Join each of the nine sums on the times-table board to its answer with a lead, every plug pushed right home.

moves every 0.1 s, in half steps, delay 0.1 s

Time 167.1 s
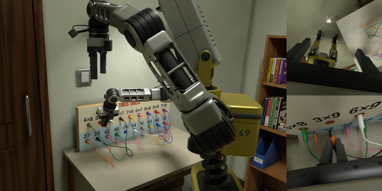C514 R449627577473588538581500558010e535579573 L463538467500600500509500600110e501498408

hold
R494500509500502500500
R486500519499502498500
R484498523
R486498519
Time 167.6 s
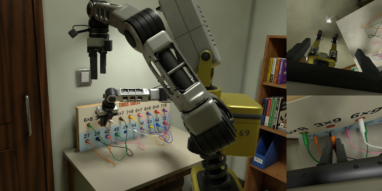C514 R447627580474589538582500557010e533579572 L463538467500600500509500600110e501498408

R488500518
R489500516
R488500518
R484500523
R482500524
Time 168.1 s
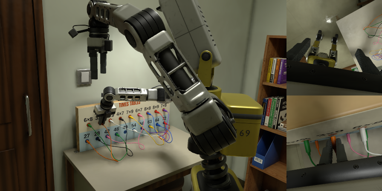C514 R445627583475590536582500558010e530580571 L464537467500600500509500600110e501498408

R478500529
R483500525
R485500521
R493500512
R500498500
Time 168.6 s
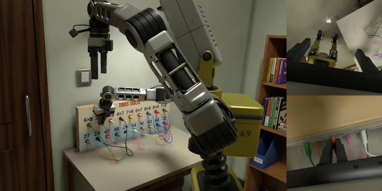C514 R444627584475590536582500558010e530580570 L464537467500600500509500600110e501498407

R502498499
R502498499
hold
hold
R501498497502500499515
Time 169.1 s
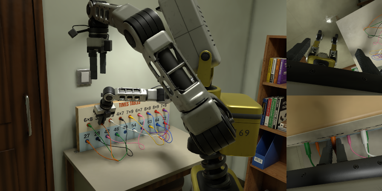C514 R444627584474589537582500558010e531580571 L463538467500600500508500600110e501498408

hold
hold
hold
hold
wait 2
R511482491
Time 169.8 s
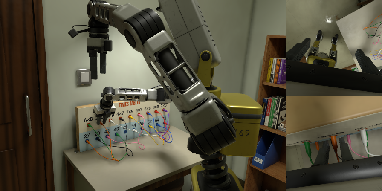C514 R445627583474589538582499558025e531580571 L463538467500600500509500600110e501498408

R525462477
R548454460
R569460448
R586470442
R596478435
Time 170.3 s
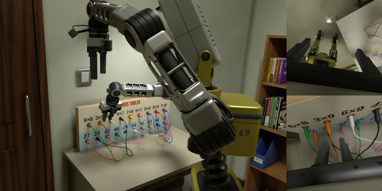C514 R459617572474589538582499558025e541573576 L463538467500600500509500600110e501498408

R603480431
R601482432
R586486445
R564490459
R535494477
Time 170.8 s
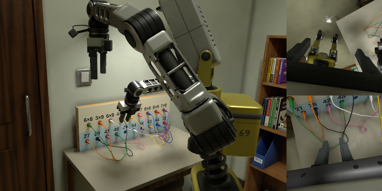C514 R482612556474589538582500558025e554560579 L463538467500600500509500600110e501498408

R512498492
hold
hold
hold
hold
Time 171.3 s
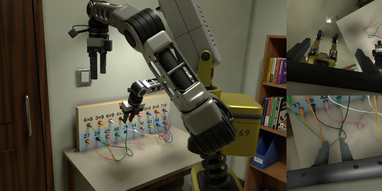C514 R483612556474589538582499558025e555559579 L463538467500600500509500600110e501498408

hold
hold
hold
hold
hold
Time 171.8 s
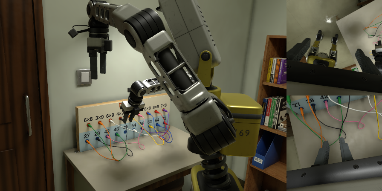C514 R483612556474589538582499558025e555559579 L463538467500600500509500600110e501498408

done
